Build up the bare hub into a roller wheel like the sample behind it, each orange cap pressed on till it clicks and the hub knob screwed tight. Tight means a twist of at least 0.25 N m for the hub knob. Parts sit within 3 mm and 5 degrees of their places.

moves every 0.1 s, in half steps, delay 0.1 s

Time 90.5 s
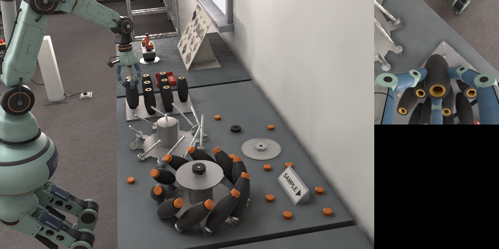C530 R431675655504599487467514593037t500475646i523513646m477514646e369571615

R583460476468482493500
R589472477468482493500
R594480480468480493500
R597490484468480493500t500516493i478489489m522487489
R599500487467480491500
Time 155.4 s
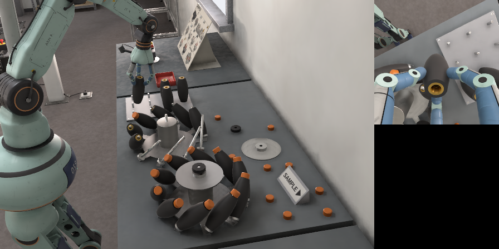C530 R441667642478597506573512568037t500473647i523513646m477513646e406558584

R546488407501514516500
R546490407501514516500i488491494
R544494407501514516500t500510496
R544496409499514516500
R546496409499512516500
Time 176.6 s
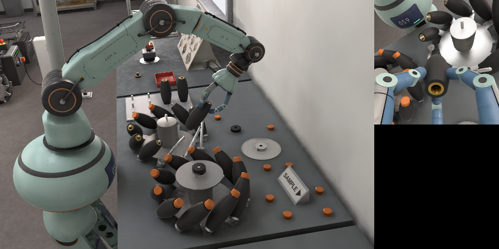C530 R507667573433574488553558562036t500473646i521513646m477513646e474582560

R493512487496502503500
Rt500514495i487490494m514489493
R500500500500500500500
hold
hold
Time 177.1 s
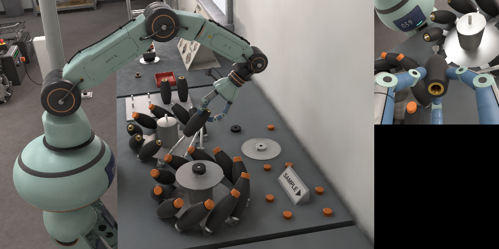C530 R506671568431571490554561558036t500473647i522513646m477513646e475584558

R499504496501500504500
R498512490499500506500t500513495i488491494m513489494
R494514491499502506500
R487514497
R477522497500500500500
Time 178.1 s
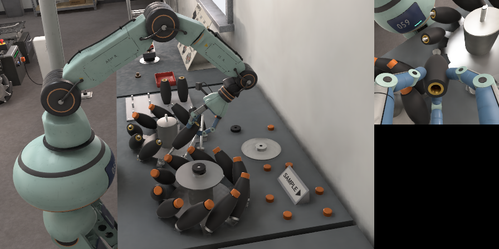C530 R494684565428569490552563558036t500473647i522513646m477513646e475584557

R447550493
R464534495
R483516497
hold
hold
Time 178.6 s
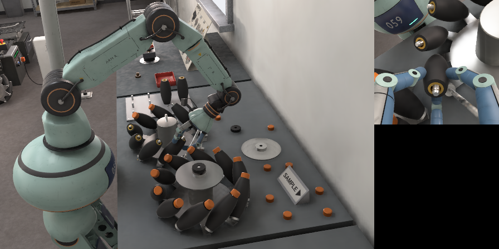C530 R482696564428569490552563558036t500473647i522512646m477513646e475584558

hold
Rt500507498i494496498m506494498
R502498500t500499500i499500500m501500500
Rt500498500i502501500m498501500
R504496501t500496500i504502500m497502500
R517482503t500492500i508504500m492504500
R530468508502496498500i508505500
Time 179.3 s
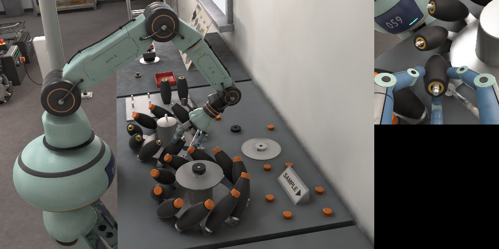C530 R482696564428569490552563558041t500470647i524514646m475515647e475584557

R539452520507488492500i506503500
R541442538510482488500
R521444563511478485500
R502452585513476485500
R486464597513476485500
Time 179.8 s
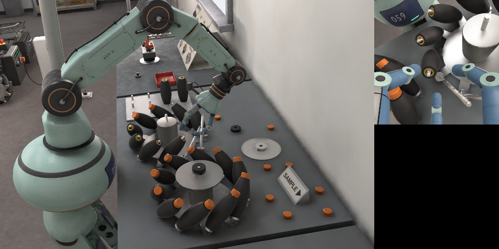C530 R491683573436576486549554568057t500463647i531518646m468518647e470577562

R476474601513476483500
R470480602513476483500
R468484601513476485500
R466486601513476485500
R468490601513476485500
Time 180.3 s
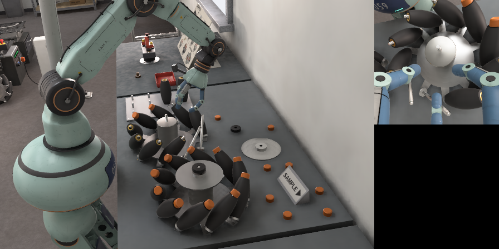C530 R485676600452586482538538584057t500463647i532518646m468518647e457568575

R467492603515476485500
R467492603515478485500
R468492601513478485500
R469494603513478485500
R470498602513478485500
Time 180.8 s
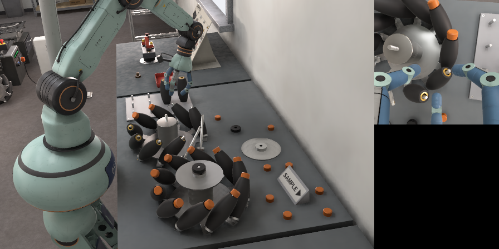C530 R476673629470594484521523595057t500463647i532518646m468518647e446566587

R470498602513478485500
R472498602513478485500
R473500604513478485500
R475502605513478485500
R477506605513478485500
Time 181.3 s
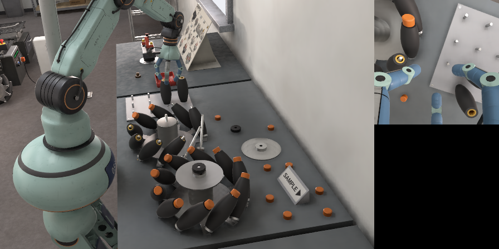C530 R469673657486599490503510599057t500463647i532518646m468518647e438569599

R480512600514480487500
R484520587512482487500
R488528562508486490500
R494530532505492495500
R500520510504496497500
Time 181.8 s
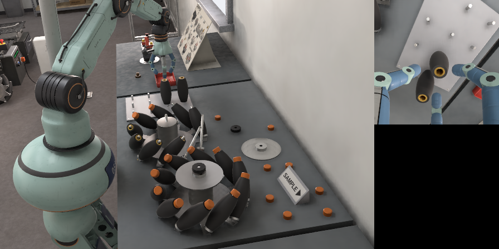C530 R464677682499600498486501599057t500463647i532518646m468518647e432579610

R502506502
hold
hold
R499530496t500507500i495498500m505497500
R498558492502502500500t500503499i497499499m503498499
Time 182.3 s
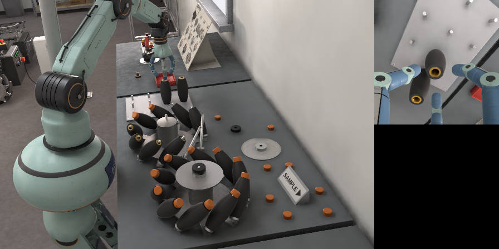C530 R464679683500600500484500599057t500463647i532518646m468518647e432581611

R499556496t500511497i488493496m513493496
R500538498t500506500i496498500m504498500
R500518500t500503501m503499501
R500506500t500498501m499501501
R500502500t500508497i489494496m513493495
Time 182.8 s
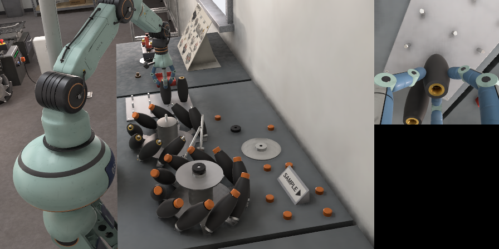C530 R464691683500600501485499599041t500472646i525514646m475515646e433585613

R500498500t500517492i478487489m523487488
R500478500t500522490i473484485m527484485
R502458498498500500500i474486485
R513448483492498502500t500520491
R526446466486498503500i475487486m525486486
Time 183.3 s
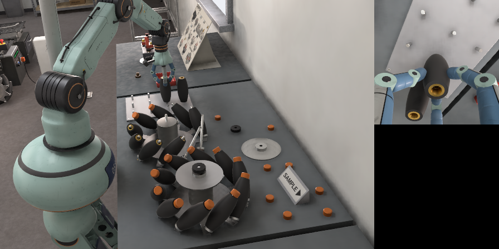C530 R464686682500600500485500599036t500474645i523513645m477513645e433583612

R542450448480500502500t500519491
R555456433476500503500
R561464430475500505500
R564470427475500505500
R565474429473498506500
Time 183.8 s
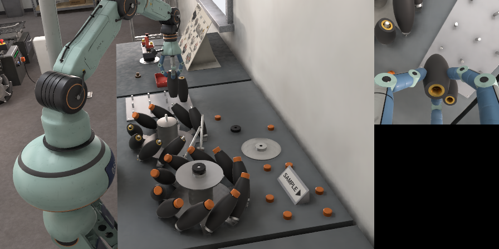C530 R476674667497598482484517597036t500474645i523513645m477513645e438581608

R568476426470498504500
R566478427470500504500
R566482427468500505500
R566486427469498507500
R564494423469498507500
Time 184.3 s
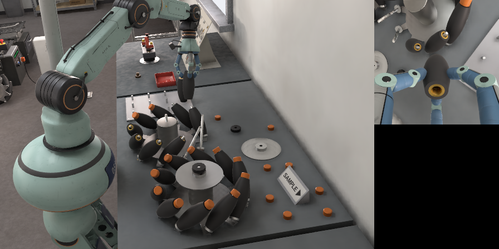C530 R494667646492590457482541589036t500474645i523513645m477513645e448589606

R558504418466498505500
R545516423466498505500
R526524439472498504500
R510526459482500502500
R500516480
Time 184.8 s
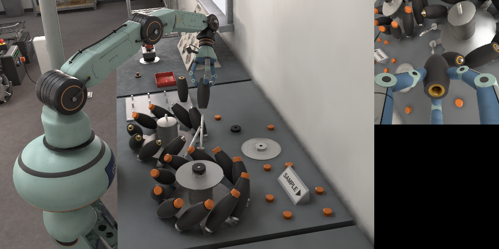C530 R507668627488575435478562576036t500474645i523513645m477513645e457603605

R498508492m526486485
R500500500498498500500
hold
hold
R497504495
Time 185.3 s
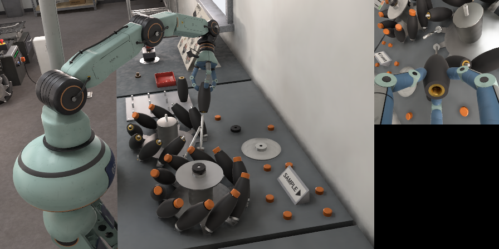C530 R508671623488571431477566571036t500474645i523513645m477513645e458604605

R494510489498502500500
R493512485
R495514485
R495522477
R495532466
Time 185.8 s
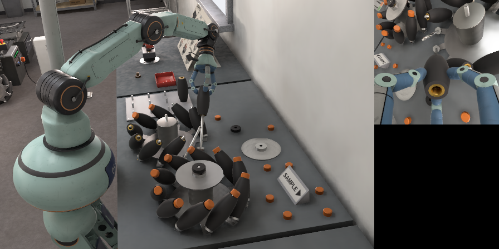C530 R507674620488570430478567571036t500474645i523513645m477513645e458602604

R492548451
R490560441
R488564433
R487562437
R490548451
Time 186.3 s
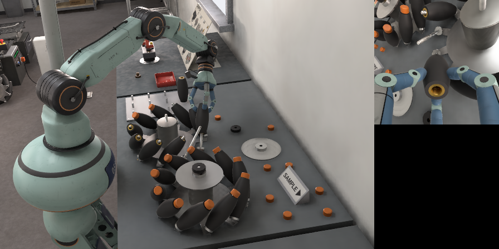C530 R504688605488570430478567571036t500474645i523513645m477513645e460597599

R493532467
R497514484
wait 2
Rt500514494i480490490m521490490
Rt500505498i493496497m507496497
R500498502t500499500i501500500m499500500
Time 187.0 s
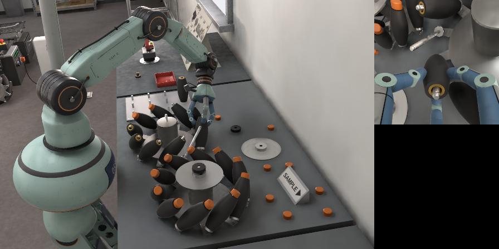C530 R503696598488570430478567571036t500474645i523513645m477513645e462596596

R501494506t500497500i503501500m498501500
R502482518t500496500i503502500m497502500
R506468527502500502500
R519456523506496501500i502502500m498502500
R532448508511492502500t500498501i503501501m498501501
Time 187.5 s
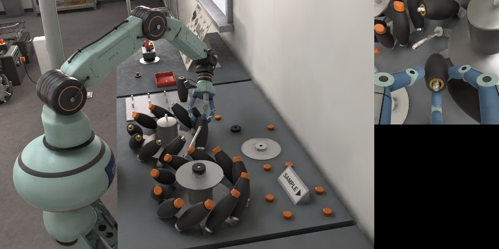C530 R504692601487571431477566572044t500470645i526515645m474515646e461596597

R546450474513490501500t500497501i503501501m498501501
R559456441515490503500m498501501
R563466419517488503500
R561476411519488502500i501501500
R554486409518488500500t500499500
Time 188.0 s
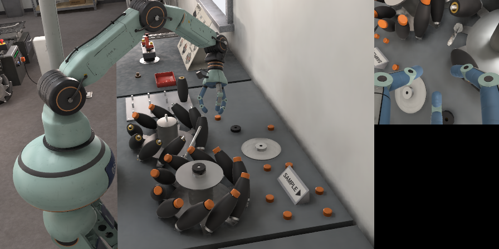C530 R517680591492579439469556577050t500467646i529516646m471517647e463584586

R553490403516488501500
R551494401517488503500
R549500402519488502500
R546504400518488500500
R544506401516488501500
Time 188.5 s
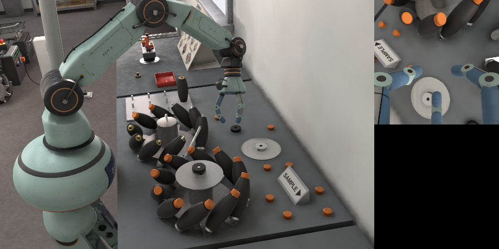C530 R531678568496587452460543581052t500466646i530517646m471517647e467576567

R544508399516488501500
R542512399516488501500
R540516398516488501500
R540520398516488501500
R538524398516488501500
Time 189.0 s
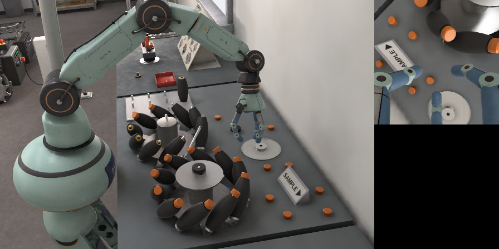C530 R544681538499595468449527582052t500466646i530517646m471517647e472576549

R536526398516488501500
R534530401516488501500
R532534401518488500500
R530540402518488500500
R529544404516488501500
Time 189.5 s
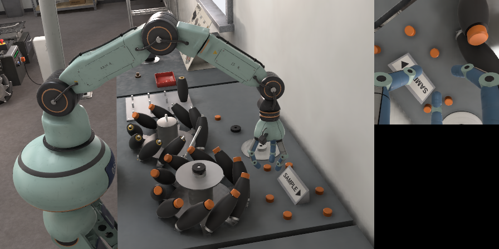C530 R554689510500599484440513579052t500466646i530517646m471517647e478587530

R526554411516488501500
R522562422515488501500
R514560448510492500500
R507550474508494498500
R502528491
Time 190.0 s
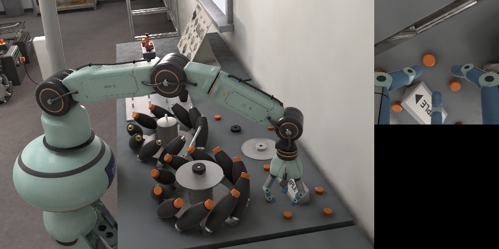C530 R560704488499600498431500573052t500466646i530517646m471517647e483611514

R502510498
hold
hold
R502492500t500504500i496498500m504497500
R503484495500502500500
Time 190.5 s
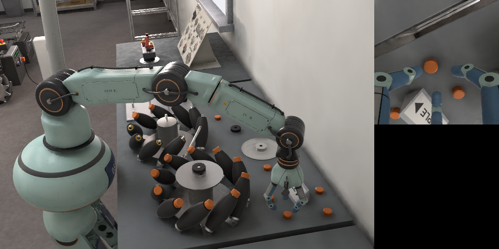C530 R561708487500600500430500572052t500466646i530517646m471517647e483615512

R507488486t500504500i496498500m505497500
R508498482t500504500i496498500
R505510487t500501500i499499500
R503514493t500506499i492495498m508495497
R500512498t500502500i498499500m501500500
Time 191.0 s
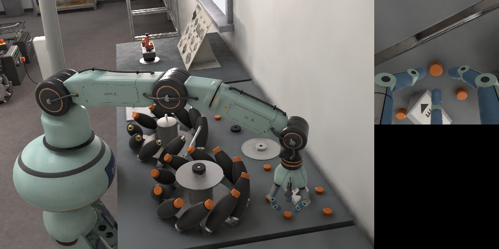C530 R562707484500600500431500572040t500471646i525514646m476513647e483619511

Rt500505499i493496498m507496498
Rt500499501i502501501m497502501
hold
R502502500t500496501i505503501m494504501
R502512498502498498500
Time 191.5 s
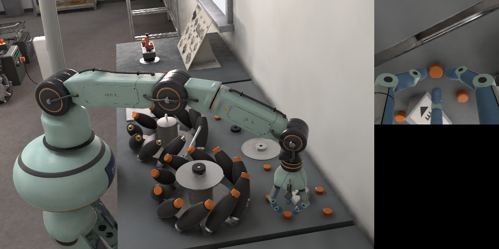C530 R562708484500600500431500572035t500474647i522513646m478512646e484621511

R500524498
R500530498t500499500
R500528500
R500518500
hold
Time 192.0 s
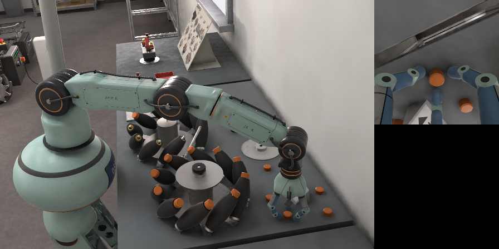C530 R562714484500600501430500572041t500471647i525514646m475515646e484625510

hold
hold
Rt500512500i490494500m510494500
Rt500504499i496498499m504497499
Rt500511495i487492494m514492494
Rt500505500i496498500m504497500
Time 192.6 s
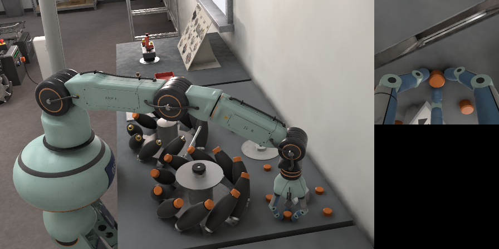C530 R562715484501600501430500572028t500478646i519511646m481511646e484626510

Rt500502502i499499502m501499502
Rt500502499i496498499m504498499
Rt500511493i484490490m516491490
Rt500517489i478487484m523487484
R500488500
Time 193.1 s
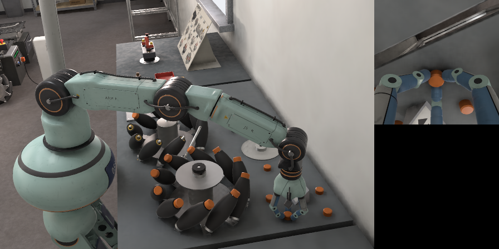C530 R562715484501600501430500572020t500481645i515509645m485509645e484626510

R498466502t500518490i478488485m522487485
R495444517500498500500
R488428539498498498500i479487486
R478426560498498498500
R469432576498496498500
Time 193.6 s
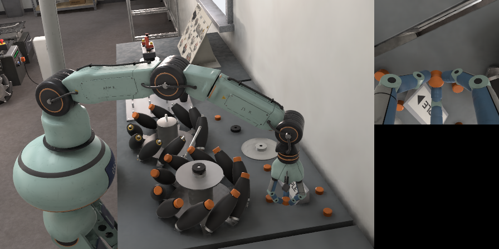C530 R561701489502600500430502571019t500481644i515509644m485508644e483611513

R466442583495496497500
R463448587495496497500
R460454590496496499500
R458458591496494499500
R455464589495494497500
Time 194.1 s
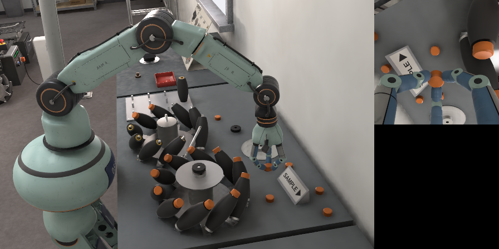C530 R551687513505600495427507568019t500481644i515509644m485508644e475582527

R452468592495494495500
R452472590495494495500
R453474590495492495500
R450476592493492495500
R450480590493492495500
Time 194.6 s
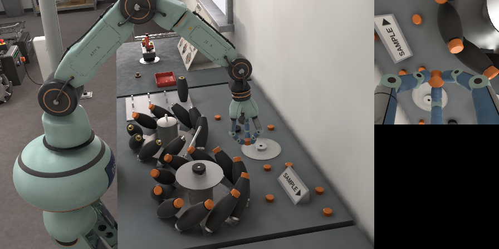C530 R538679538512599490423515562019t500481644i515509644m485508644e463564541

R446484591492492493500
R445486589492490493500
R445488589492490493500
R444490592490490492500
R441494588490490492500
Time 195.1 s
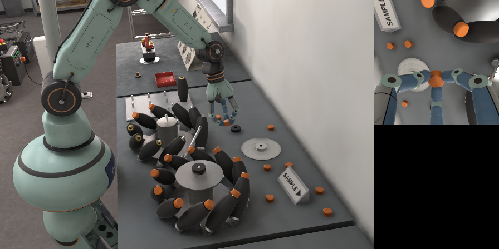C530 R523675563520597484420526554019t500481644i515509644m485508644e451555553

R439496589490488492500
R442498586490488492500
R441500586490488490500
R439502587490488490500
R437504587488488490500
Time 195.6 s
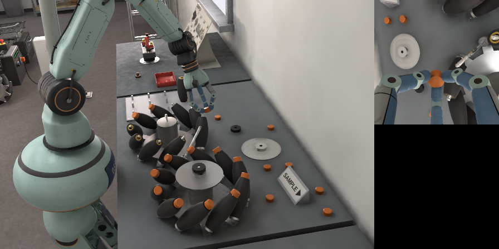C530 R506674587531592477418539541019t500481644i515509644m485508644e441551566

R436508585488486490500
R435512581487486488500i479486486
R433514582487486488500
R434514583487484486500
R433518582485484487500
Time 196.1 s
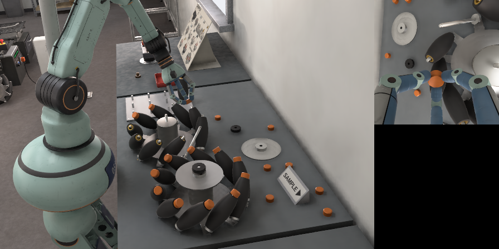C530 R488676610545584471418552525019t500481644i515509644m485508644e433554582

R431522580485484487500
R434524575485484487500
R437526570485484487500
R452526555490486490500
R474526532492490493500
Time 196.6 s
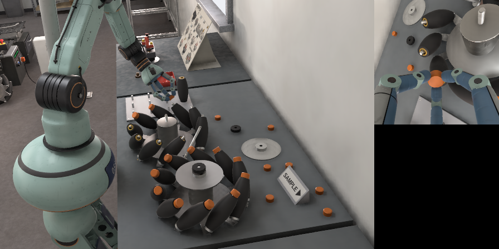C530 R470682631560573467424565504019t500481644i515509644m485508644e422564602

R489518515
R497508505
hold
hold
hold
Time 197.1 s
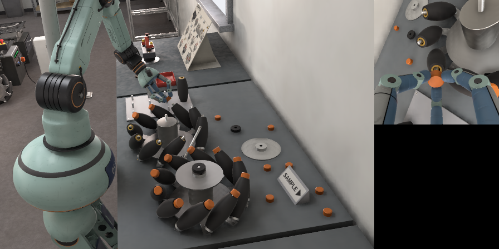C530 R468685634563571467425566500019t500481644i515509644m485508644e420569608

R506508499500498500500
R511518496
R514520491502500500500i480486486m522486484
R516520490
R516520490
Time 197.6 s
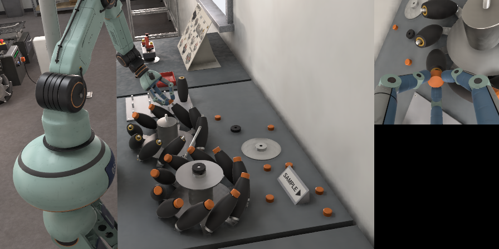C530 R471689633563571468425566500019t500481644i515508644m485508644e421570609

R515516493
R509510496
hold
R502500500i479487486m521487486
R496494501
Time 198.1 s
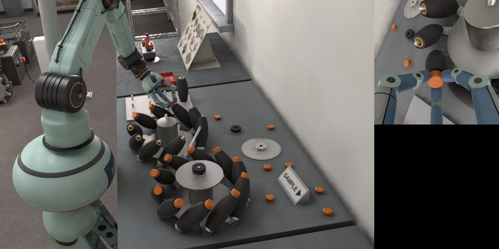C530 R472691632563571469425567501019t500480644i515508644m486508643e423572609

R496496501
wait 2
R498496502t500509496i489493494m511493494
Rt500501500i499500500m501500500
R496494503t500498500i502501500m498501500
R495492503t500496500i503502500m497502500
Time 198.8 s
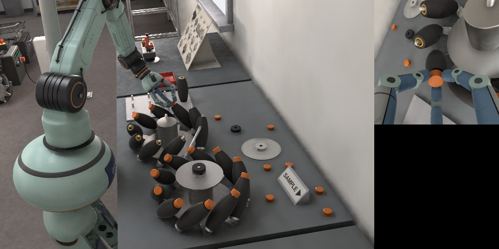C530 R472690633563571468425566501022t500480645i516509645m484509645e423571609

R485482507
R477470509503502504500t500498500i503502500m496502500
R482458502506504507500t500497501i504503501m495503501
R498454488506506511500t500497501i505503501m495503501
R527460462509508514500t500496502i504503502m496502502
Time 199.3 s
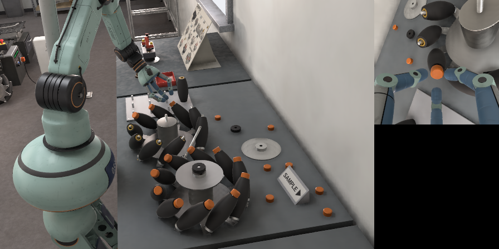C530 R468682634560574470423564504032t500475645i521512645m479512645e420566605

R554470437512508518500m497502501
R570478424514508519500i502501501m498501501
R575484421514508518500t500499500
R573488419512510516500
R573490419512510516500
